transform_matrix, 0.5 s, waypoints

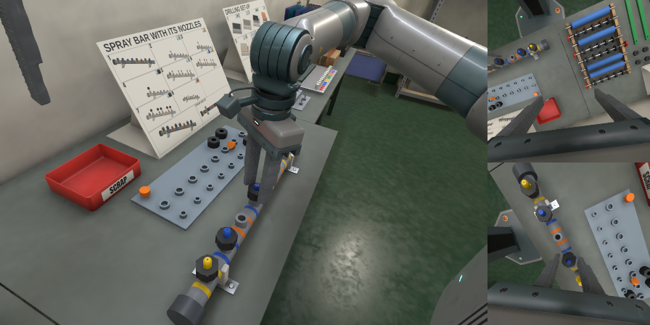R 445 -108 98, 0 0 -100, 92 -39 0, 45. L 594 222 319, 0 0 -100, 0 100 0, 128. Base. Camera 243 244 470, 45 -65 -61, -77 -63 10
right matrix: 0.386 0.923 -0.003 0.445 0.923 -0.386 0.002 -0.108 0.000 -0.004 -1.000 0.098; gripper: 0.045
left matrix: -1.000 0.000 -0.002 0.594 0.000 1.000 0.000 0.222 0.002 0.000 -1.000 0.319; gripper: 0.128
base: 0.000 0.000 0.000

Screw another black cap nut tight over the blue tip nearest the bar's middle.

right matrix: -0.762 0.647 0.001 0.445 0.647 0.762 0.003 -0.108 0.001 0.003 -1.000 0.098
left matrix: -1.000 0.000 -0.004 0.594 0.000 1.000 0.006 0.221 0.004 0.006 -1.000 0.319
base: 0.000 0.001 0.000
